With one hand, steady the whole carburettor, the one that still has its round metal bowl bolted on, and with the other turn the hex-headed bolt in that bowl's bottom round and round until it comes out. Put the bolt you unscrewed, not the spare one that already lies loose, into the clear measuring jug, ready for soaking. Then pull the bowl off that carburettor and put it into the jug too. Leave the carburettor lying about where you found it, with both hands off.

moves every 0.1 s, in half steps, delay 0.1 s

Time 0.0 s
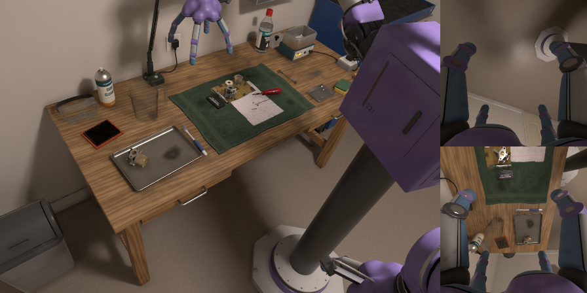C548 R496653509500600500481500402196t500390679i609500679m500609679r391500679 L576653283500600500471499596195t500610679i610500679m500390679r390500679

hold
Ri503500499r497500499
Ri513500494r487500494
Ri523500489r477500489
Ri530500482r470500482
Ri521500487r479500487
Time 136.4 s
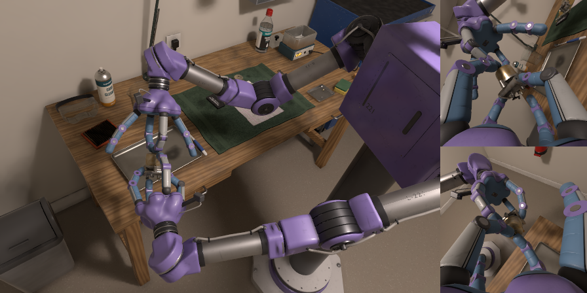C548 R468678398498570429457564564005t500488662i623500673m500513663r376500673 L470687388474501596592531525038t500526676i560500679m493468678r441500678

hold
Rr504500502
hold
R505518485500498500500
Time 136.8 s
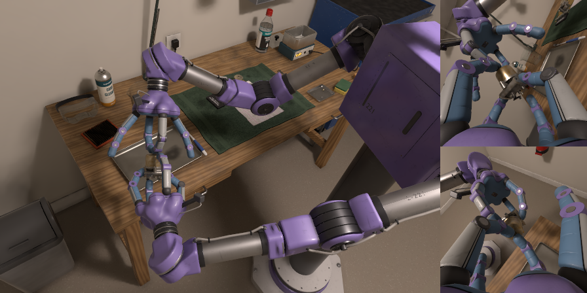C548 R468679398499570429457564564005t500489662i616500677m500513663r382500676 L470687388474502596592531524038t500526676i560500679m491468678r441500678

R505518485499492506500
R507518484499484515500
R507520484499478521500
R507520484499474523500
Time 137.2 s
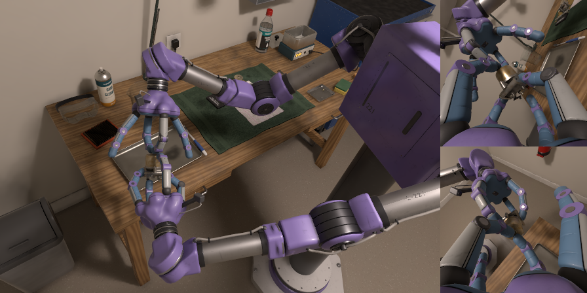C548 R468679398499571429449561561005t500489662i616500677m500513663r384500677 L470687388474502597592531524038t500526676i560500679m491468678r441500678

R509520484499474525500
R509520484499474525500
R509520484499474523500
R507522484499474521500
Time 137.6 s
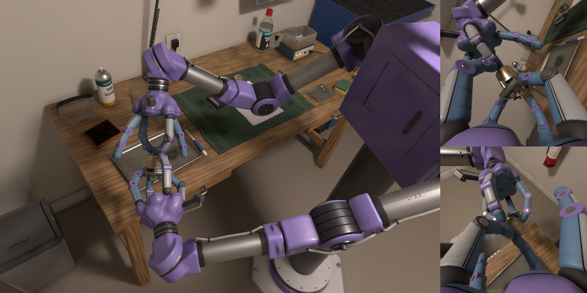C548 R468679397499570429428549550004t500489661i616500677m497513663r384500677 L470687388474502597592532524038t500527676i560500679m491469678r441500678

R507522486499476521500
R507520486499476523500
R507520486499476523500
R507520486501478520500
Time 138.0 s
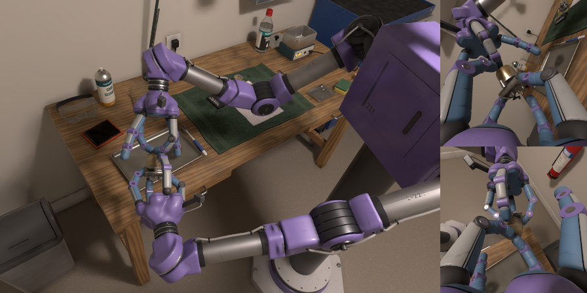C548 R468679397499570429414535536004t500489661i616500677m495513662r384500677 L470687388474502596592532524038t500527676i560500679m493469678r441500678

R507520486501484512500
hold
hold
R509522486498500500500
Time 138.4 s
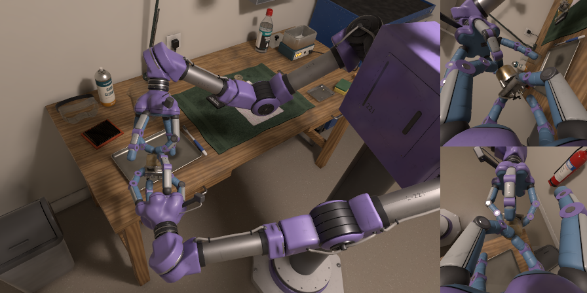C548 R468679397499570429407526527004t500489661i616500677m494513663r384500677 L470687388474502596591532524038t500527676i560500679m493469678r441500678

R511524487
R514524489498500500500
R516522488498502502500
R518524490498502502500
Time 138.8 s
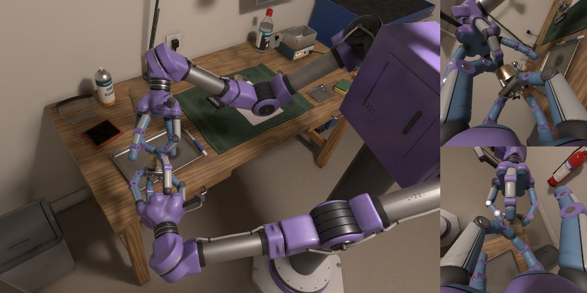C548 R469679398498570428407525527005t500489661i616500677m494513663r384500677 L470688388474502597592532524038t500527676i560500679m494469678r441500678

R518524490498502500500
R514524489498500500500
R513524487
hold
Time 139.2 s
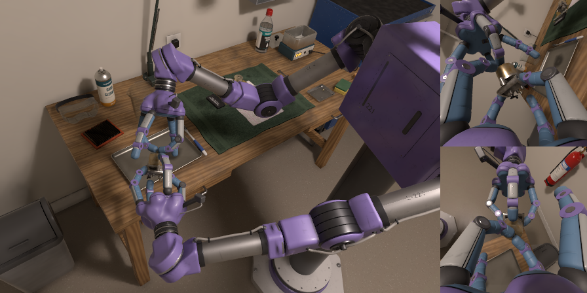C548 R471679398494569428407523530005t500489662i616500677m495513662r384500677 L470688388475502597592533523038t500527676i560500679m499470678r441500678

R509524488
hold
hold
R511524487498500500500
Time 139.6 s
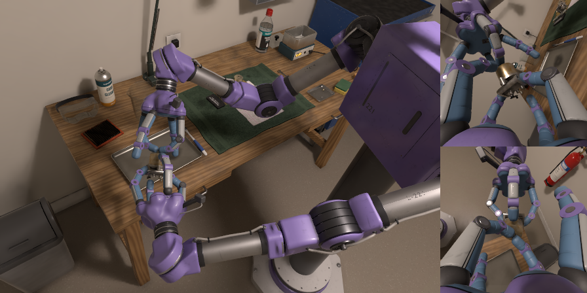C548 R471679398494569428407523530005t500489662i616500677m495513662r384500677 L471688388475502597592533523038t500527676i560500679m500470678r441500678

R516526488498502500500
R518526488498502502500
R518528488498502502500
R518528488498502500500
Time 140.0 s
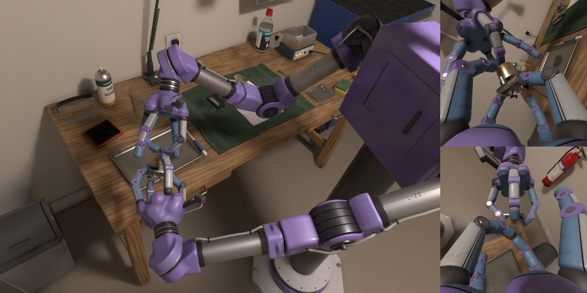C548 R472679398490568427407521532005t500490662i616500677m495514662r384500677 L471688388476502597592534522038t500528676i560500679m502470678r441500678

R518528488498502500500
hold
hold
hold
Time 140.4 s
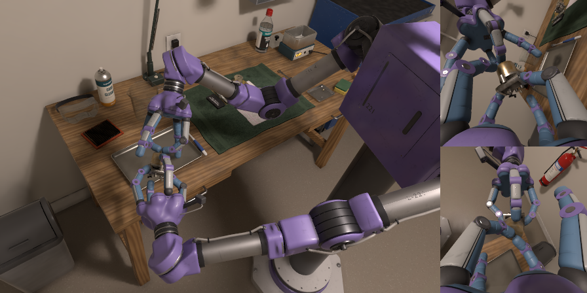C548 R473679399487567427408519534005t500490661i616500677m496514662r384500677 L471688388476502597591534522038t500529676i560500679m505471678r441500678

R509528488499502494500
R509528488498506490500
R509528488499508486500
R509526486498508484500
